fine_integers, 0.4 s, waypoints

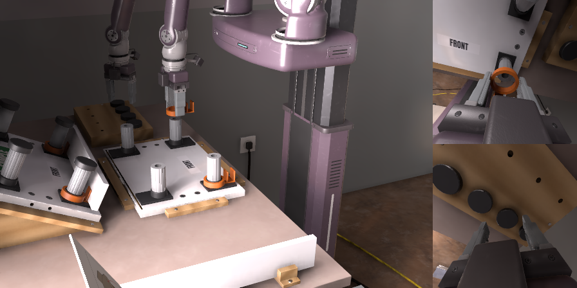R 357 -425 88, -1 0 -100, 73 -69 -1, 70. L 269 -131 136, 0 0 -100, 8 -100 0, 54. Base. Camera 772 1274 671, -38 -83 -40, -91 41 1
35710,-42549,8821,-28771,-12425,131,6955,26922,-13094,13640,31384,1281,-16,5356,0,0,0

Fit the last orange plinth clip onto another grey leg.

35707,-42548,8823,-28778,-12429,135,6955,27012,-13126,10166,31386,1281,-14,4363,-8,-4,0
